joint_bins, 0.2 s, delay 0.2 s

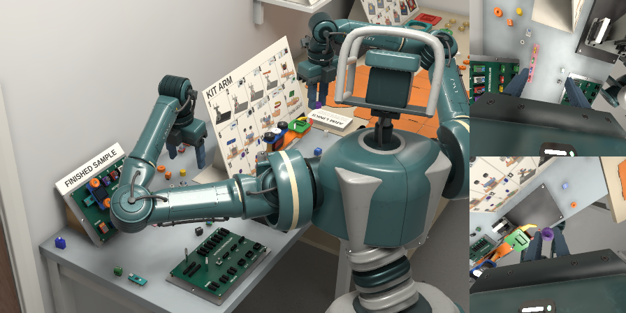R joints 118 14 -84 90 -63 102 -119, 384 3 1033, 1 0 -100, 34 -94 0, 24. L joints 136 91 -103 124 -70 107 -9, 308 368 972, 13 -13 -98, -73 -68 -1, 72. Torso joints 253. Base. Camera -1143 664 1935, 81 -23 -54, -27 -96 0

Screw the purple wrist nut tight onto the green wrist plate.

131 111 136 117 130 132 114 32 128 128 128 128 128 128 128 168 128 128 128 128
